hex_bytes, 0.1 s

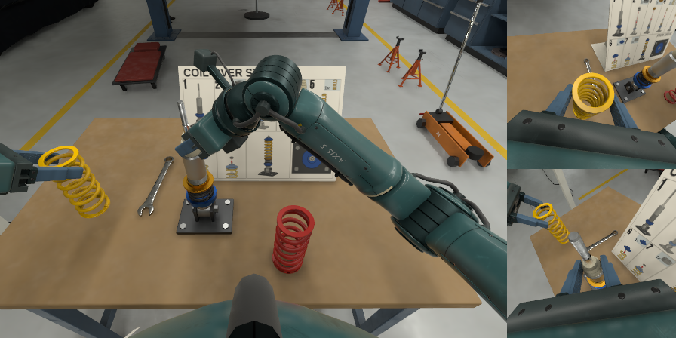R -115 285 351, -67 67 33, 45 0 90, 33. L -355 321 330, 39 65 65, 86 0 -51, 64. Base. Head 0 45. Camera 521, 0 71 71, 100 0 0

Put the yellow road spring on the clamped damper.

804803807800800800FFF800800800800800800814800800800800800
